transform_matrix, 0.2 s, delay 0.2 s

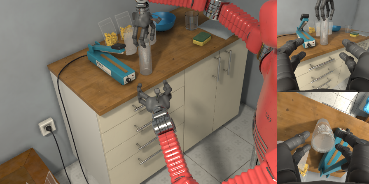R 555 -536 982, 0 0 -100, 40 92 0, 55, tips 18 -36 146, 18 35 146, -18 38 146, -18 -39 147. L 498 -261 921, 25 -97 0, -97 -25 0, 86, tips 19 51 147, 18 -51 147, -18 -51 146, -18 51 146. Camera 368 852 1794, 13 -77 -62, -99 -11 -7
right matrix: -0.918 0.397 -0.003 0.555 0.397 0.918 0.004 -0.536 0.004 0.002 -1.000 0.982; gripper: 0.055; thumb: 0.018 -0.036 0.146; index: 0.018 0.035 0.146; middle: -0.018 0.038 0.146; ring: -0.018 -0.039 0.147
left matrix: -0.002 -0.968 0.252 0.498 -0.001 -0.252 -0.968 -0.261 1.000 -0.003 -0.001 0.921; gripper: 0.086; thumb: 0.019 0.051 0.147; index: 0.018 -0.051 0.147; middle: -0.018 -0.051 0.146; ring: -0.018 0.051 0.146

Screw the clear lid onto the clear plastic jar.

right matrix: -0.918 0.397 -0.002 0.555 0.397 0.918 0.004 -0.536 0.004 0.003 -1.000 0.990; gripper: 0.069; thumb: 0.019 -0.044 0.146; index: 0.018 0.044 0.146; middle: -0.018 0.044 0.146; ring: -0.018 -0.044 0.146
left matrix: -0.005 -0.968 0.251 0.498 0.001 -0.251 -0.968 -0.261 1.000 -0.004 0.002 0.921; thumb: 0.019 0.051 0.146
